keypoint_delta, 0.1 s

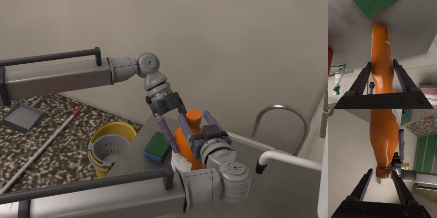R 105 547 596, -22 19 96, -97 0 -22, 56. L 94 657 610, 48 65 -58, 77 0 64, 60. Camera 793, 3 66 75, 100 -5 0

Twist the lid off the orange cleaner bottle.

R485501498531500495528499514 L500499500493501493507501505
